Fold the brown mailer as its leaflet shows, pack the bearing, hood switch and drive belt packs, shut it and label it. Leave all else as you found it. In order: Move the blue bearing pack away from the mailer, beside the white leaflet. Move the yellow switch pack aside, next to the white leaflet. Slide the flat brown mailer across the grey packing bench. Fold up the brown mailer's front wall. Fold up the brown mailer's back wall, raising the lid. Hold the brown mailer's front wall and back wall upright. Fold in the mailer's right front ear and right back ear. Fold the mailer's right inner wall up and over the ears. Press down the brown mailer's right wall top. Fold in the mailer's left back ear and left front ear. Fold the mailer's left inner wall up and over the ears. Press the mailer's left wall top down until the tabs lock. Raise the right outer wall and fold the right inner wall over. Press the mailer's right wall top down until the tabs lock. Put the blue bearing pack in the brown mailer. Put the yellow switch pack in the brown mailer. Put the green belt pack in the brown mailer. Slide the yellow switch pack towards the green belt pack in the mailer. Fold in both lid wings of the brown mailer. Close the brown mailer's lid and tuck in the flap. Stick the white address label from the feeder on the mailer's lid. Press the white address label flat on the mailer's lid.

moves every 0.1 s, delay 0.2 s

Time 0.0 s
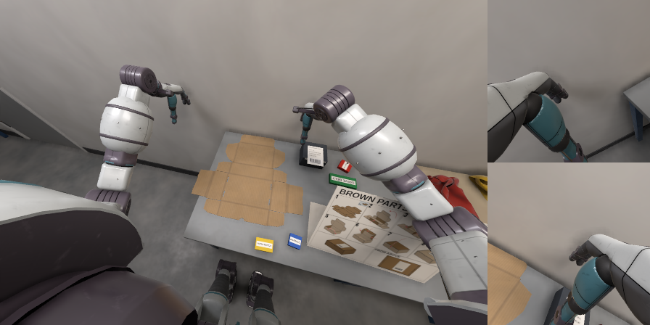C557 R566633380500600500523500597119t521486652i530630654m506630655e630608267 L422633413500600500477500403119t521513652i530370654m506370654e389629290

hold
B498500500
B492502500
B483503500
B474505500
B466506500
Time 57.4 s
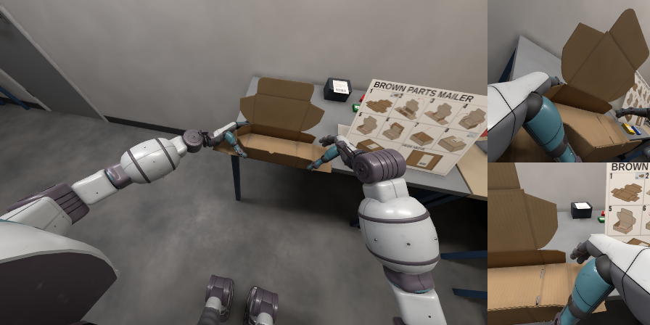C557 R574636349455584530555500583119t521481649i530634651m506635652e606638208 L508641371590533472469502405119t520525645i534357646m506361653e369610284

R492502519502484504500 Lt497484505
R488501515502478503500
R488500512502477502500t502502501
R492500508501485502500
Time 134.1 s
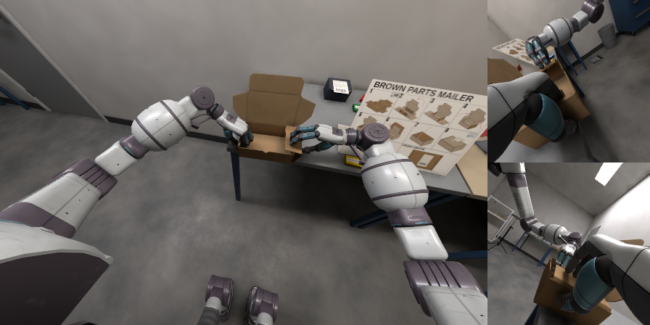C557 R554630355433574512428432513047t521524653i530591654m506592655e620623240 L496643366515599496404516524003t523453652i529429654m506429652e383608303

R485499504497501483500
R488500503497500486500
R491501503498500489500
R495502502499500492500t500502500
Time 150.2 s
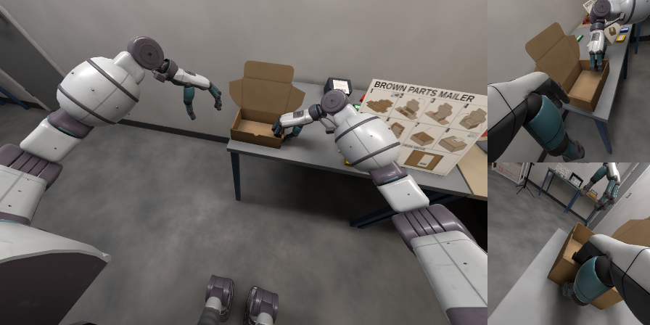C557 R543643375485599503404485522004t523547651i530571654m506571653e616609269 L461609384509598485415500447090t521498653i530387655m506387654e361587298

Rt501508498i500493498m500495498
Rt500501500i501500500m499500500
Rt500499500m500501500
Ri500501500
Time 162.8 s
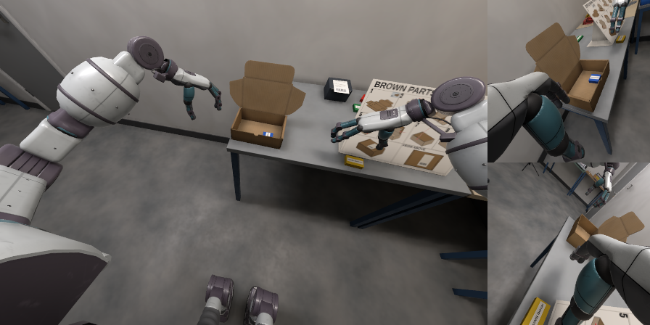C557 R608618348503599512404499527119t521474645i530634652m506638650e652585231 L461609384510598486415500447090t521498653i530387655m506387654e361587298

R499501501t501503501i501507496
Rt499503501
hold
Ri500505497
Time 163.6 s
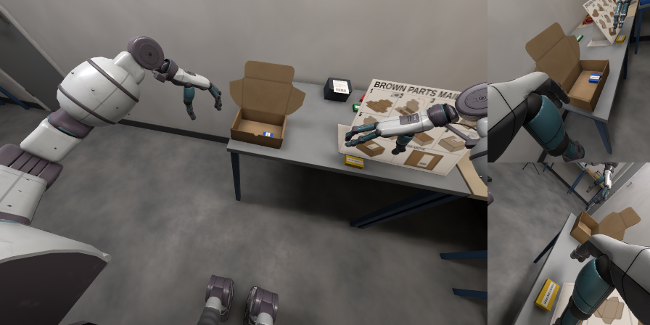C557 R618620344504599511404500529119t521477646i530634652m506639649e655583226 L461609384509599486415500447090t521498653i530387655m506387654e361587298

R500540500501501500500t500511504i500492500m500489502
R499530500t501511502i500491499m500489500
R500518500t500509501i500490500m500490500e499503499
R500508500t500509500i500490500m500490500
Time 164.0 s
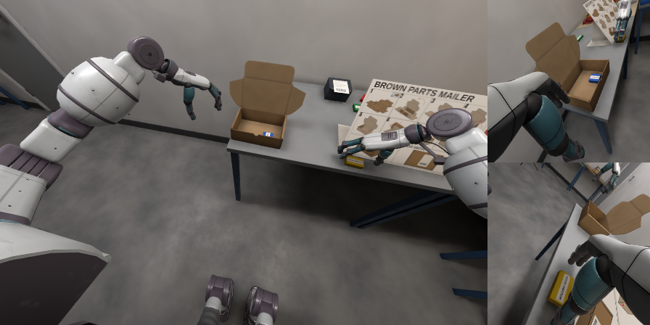C557 R617640344503599511405500531113t521488652i530617655m506626655e651590224 L461609384509598485415500447090t521498653i530387655m506387654e361587298

Rt500508500i500490500m500490500
Rt500510500i500489500m500489500
Rt500510500i500488500m500489500
R500501500t500510500i500490500m500489500
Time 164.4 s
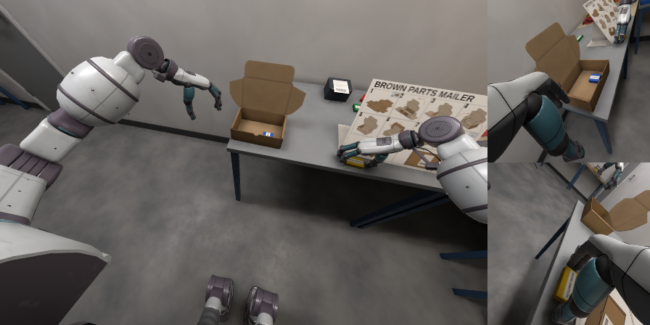C557 R617644345503599512405500531088t521501654i530605655m506613654e651591224 L461609384509598485415500447090t521498653i530387655m506387654e361587298

Rt500510500i500495500m500489500
Rt500499500i500499500m500494500
Rt501503500i500495499m500502500
Rt501509500i500492499m500502500
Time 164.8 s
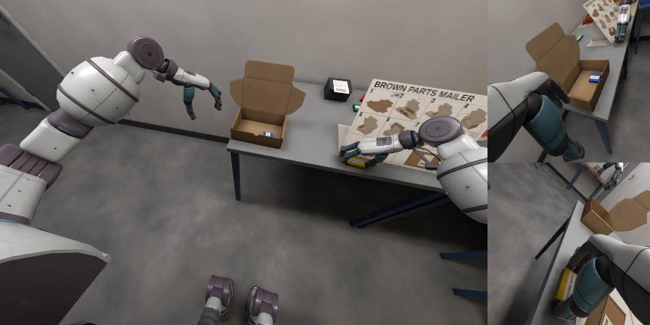C557 R617644345503599512405499531067t521510653i530596655m506599655e651591224 L461609384509598485415500447090t521498653i530387655m506387654e361587298

Rt501514500i500490499m500499499
hold
Rt501514499i500487498m500496499
Rt501514499
Rm500496500
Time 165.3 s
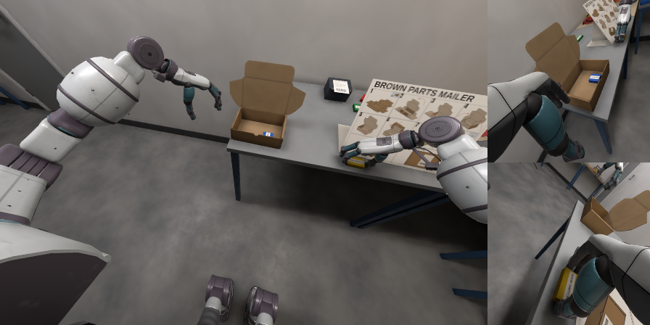C557 R617644345503599512405499531065t521511654i530596655m506598654e651591224 L461609384509598485415500447090t521498653i530387655m506387654e361587298

hold
hold
R500482500
R500462500
R500448500
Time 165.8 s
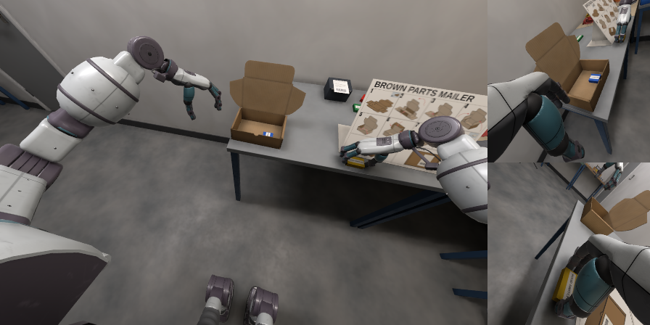C557 R617644345503599512405499531064t521511653i530595654m506597654e651591224 L461609384509598485415500447090t521498653i530387655m506387654e361587298

R497448501
R486455505
R471468511
R454483518
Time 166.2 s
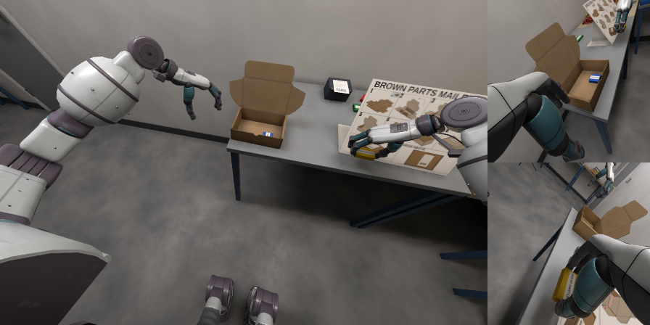C557 R617625345504599512405500531064t521511653i530595654m506597654e654585225 L461609384509598485415500447090t521498653i530387655m506387654e361587298

R441494523
R435499525500499500500e480514540
R435499524
R436498524
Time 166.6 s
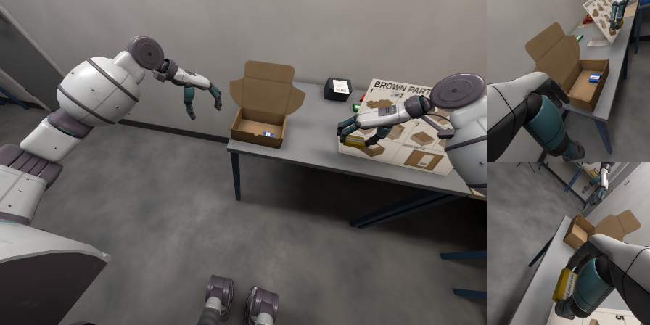C557 R599616351504599512405500531064t521511653i530595654m506597654e650588237 L461609384509599485415500447090t521498653i530387655m506387654e361587298

R435499524
R435499524500499501500
R435499524
R436499524
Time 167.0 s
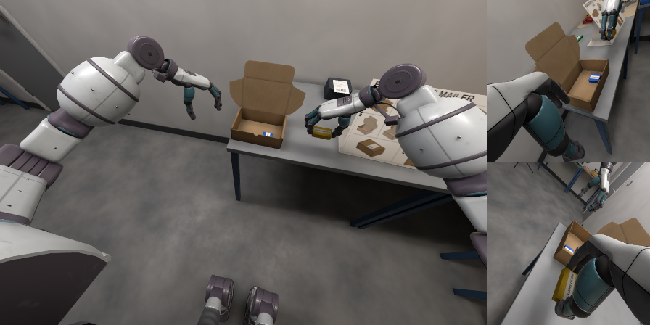C557 R570616362504599511405501530064t521511653i530595654m506597654e639594255 L461609384509599485415500447090t521498653i530387655m506387654e361587298

R436499523
R436499523501499500500
R436499524
R436500524
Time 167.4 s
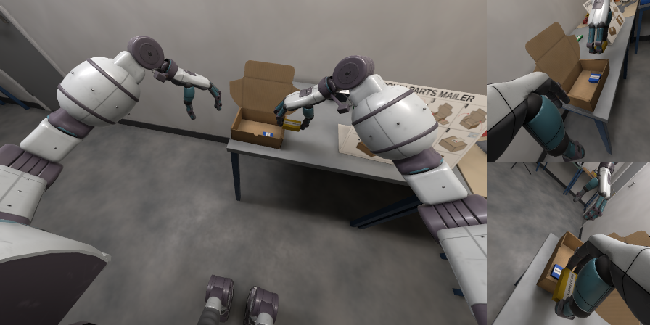C557 R543615372504599511404500529064t521511653i530595654m506597654e623597273 L461609384509599485415500447090t521498653i530387655m506387654e361587298

R439503523
R454514517e469503519
R471526511
R488539505
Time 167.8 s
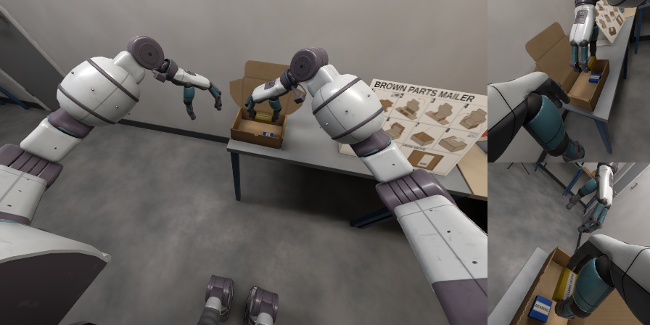C557 R515616382504599511404501529064t521511653i530595654m506597654e604598290 L461609384509599485415500447090t521498653i530387655m506387654e361587298

R498545501501499501500
R502543500
R502535500
R501527500
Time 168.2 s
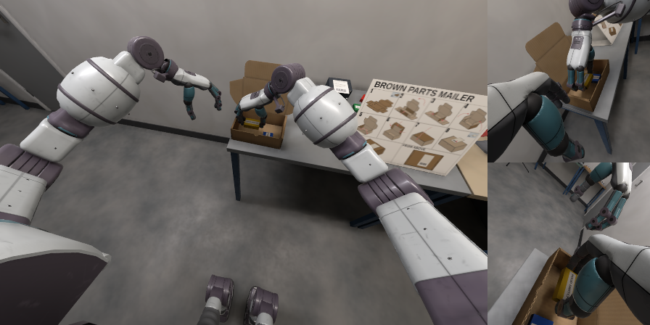C557 R507630385504599511404500528064t521511653i530595654m506597654e597603290 L461609384509598485415500447090t521498653i530387655m506387654e361587298

R501520500
R500512500
hold
hold
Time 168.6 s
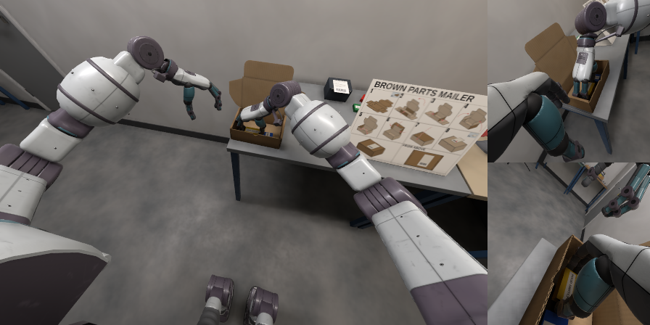C557 R507642385503599512404500528064t521511653i530595654m506597654e596608286 L461609384509598485415500447090t521498653i530387655m506387654e361587298

R501500499t501511499i500491499m500498499 Lt500502500i500498500m500498500
R502499499t500504500i500497500m500499500 Lt500505500i500494500m500494500
R503498499t500499500i500501500m500501500 Lt500508500i500491500m500491500
R503495500 Lt500509500i500494500m500489500
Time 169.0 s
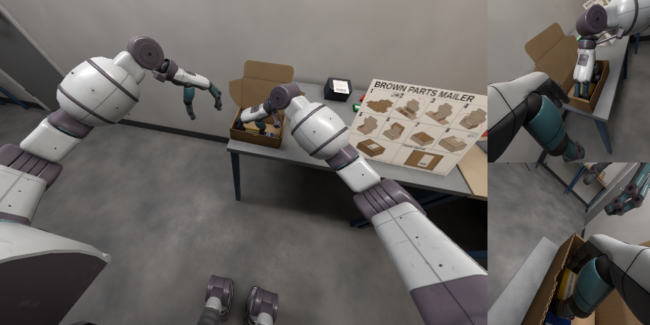C557 R507643385503599512404500528065t521511653i530595654m506597654e596608286 L461609384509598485415500447091t521498653i530386655m506387654e361587298

R503480499i500501500m500501500 Lt500510499i500491499m500489500
R503463498t500499500m500501500 Lt500510497i500490497m500489499
R506452495t500497500i500503500m500503500 Lt500512495i500488495m500490496
R510452491t500494500i500509500m500508500 L503497499501501500500t500511494i500489494m500490494
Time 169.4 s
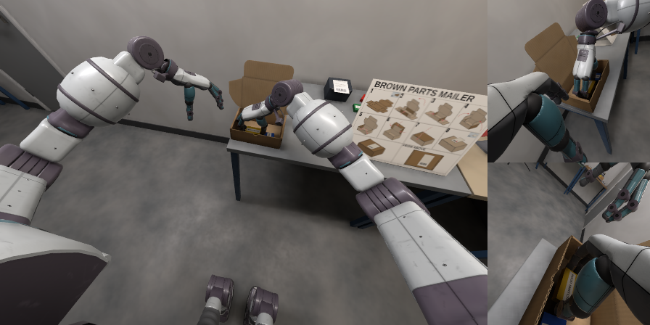C557 R509637385503599512404500528068t521509653i530597655m506598654e597607286 L461609384509598485415500447118t521511653i530374654m505372654e361587298

R517458484500501500500t500492500i500514500m500512500 L522481493505507502500t500511494i500488494m500489494
R524468476t500495500e529489489 L543463486510513504500t501512493i500489493m500489493
R535481465t500499500i500505500 L554454483512516506500t499511494i500489492m500489492
R543492457499501500500t500502500 L555454483512517506500t499510492i500490491m500490491
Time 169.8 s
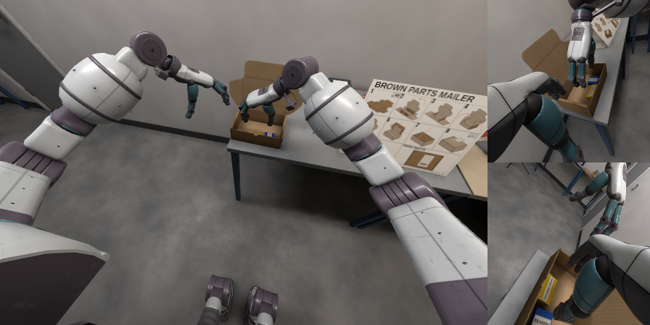C557 R514618379503599513404500529086t521502653i530609655m506608655e604601287 L467604382507599490412502453119t521526646i530359647m505359648e364587300

R545498454t500503500 L554457484512516505500t499510489i500489490m501490491
R544499453499501500500 L555461486510515503500t501510490i500489490m501490491
R544499453499501500500 L559470489506514502500t501506493m500492493
R545499453 L564478493503512501500
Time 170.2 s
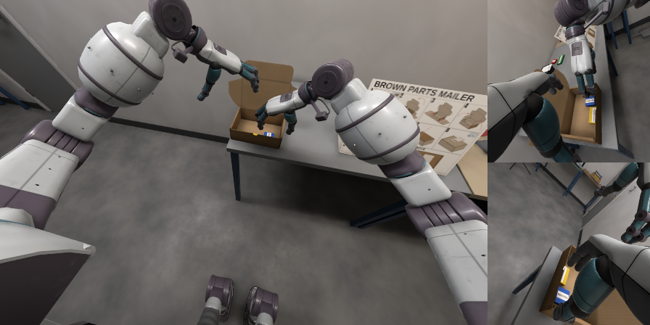C557 R532614361504599513405500530087t521503653i530611655m506611654e621600273 L490585376499600508403501475119t521540635i530346636m506346637e377584316

R546499454499501500500 L567484495501511500500
R545499453 L568486496500510500500
R545499453499501500500 L568486496500510500500
R545499453499502500500 L568485496500510499500
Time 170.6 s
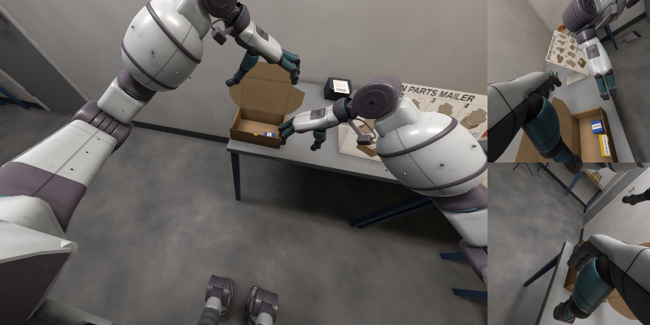C557 R551613341504599513405500531087t521504653i530611655m506611654e638597251 L518575373499599512400500494119t521544630i530340631m506339631e400581331

R545499453 L568486496500510499500e560485518
R544499453 L567488498500509499500
R541498457499501500500 L562493503501507499500
R537499461 L556498508501505499500
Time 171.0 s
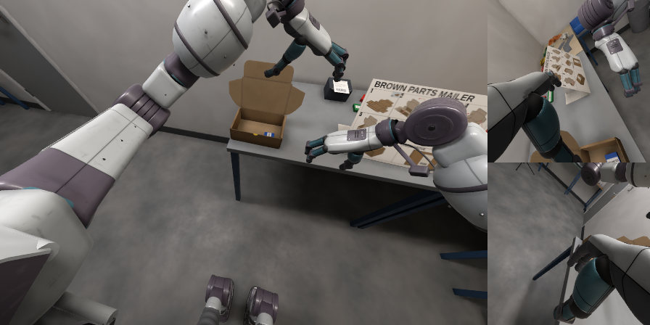C557 R568613323504599513406500533087t521504653i530611655m506611654e654587223 L544570372500599512400500507119t521544630i530340631m506339631e428576341

R533499465 L549500510500504499500
R528499471499501500500 L542500510500503499500
R525499474 L537501510501502499500
R524499475 L535502510501502499500
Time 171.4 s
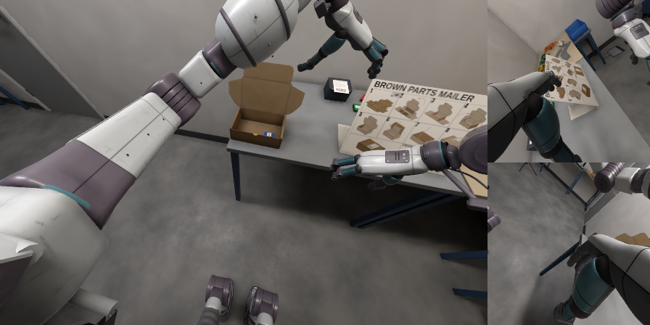C557 R585612304505599512406500534087t521504653i530611655m506611654e663564197 L571568374501599511401500517119t521544630i530340631m506339631e451570344

R524499475 L536502510501502499500
R525499474e494423480 L538501510501502499500
R527499473500501500500e489438478 L539501510501502499500
R523498477 L544502511501503500500e539477494
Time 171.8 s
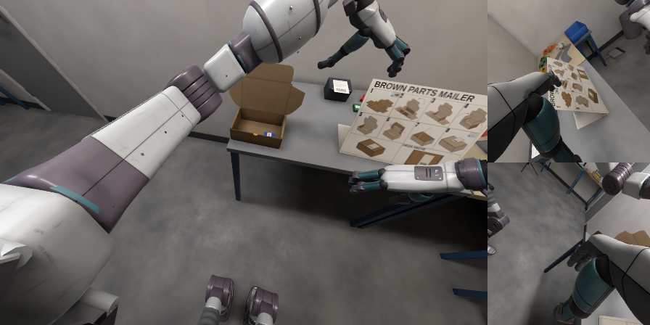C557 R596611293505599511406501535087t521504653i530611655m506611654e665530185 L587568378502599511402500520119t521544630i530340631m506339631e467565343

R512499488 L553502512501504500500e544460493
R503501497 L552501513501503499500e542455492
L530502510e523473495
L508501506
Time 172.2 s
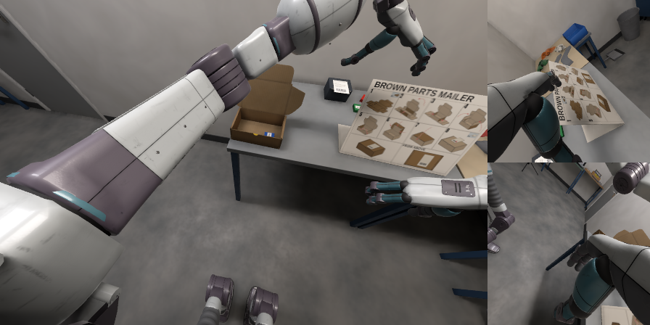C557 R603611286505599512407500536087t521504653i530611655m506611654e662511178 L608569383502599511403499526119t521544630i530340631m506339631e485553341

hold
hold
R500499500
hold
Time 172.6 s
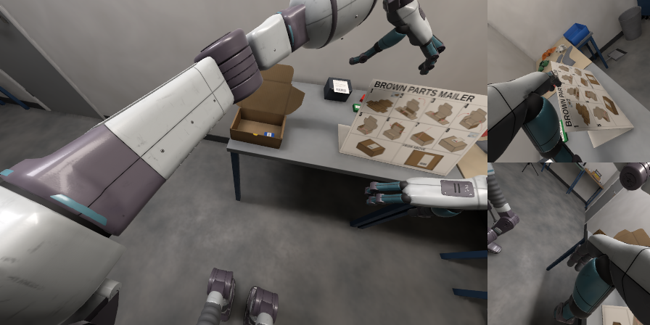C557 R603611286505599511407500536087t521504653i530611655m506611654e662511178 L613569384503599512403500526119t521544630i530340631m506339631e492546339

B503498500
B510493500
B519486500
B528480500
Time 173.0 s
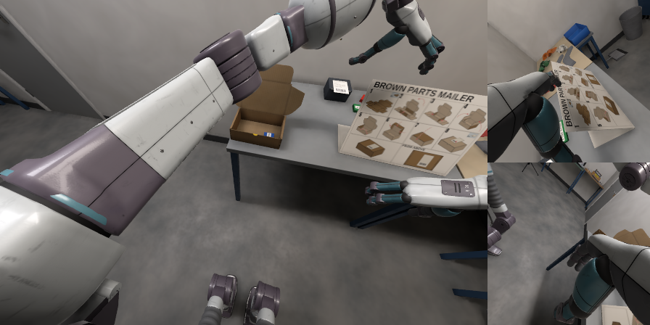C557 R603611286505599512407500536087t521504653i530611655m506611654e662511178 L613569385503599512403500526119t521544630i530340631m506339631e491546340

B536475500
B542471500
B546468500
B549466500
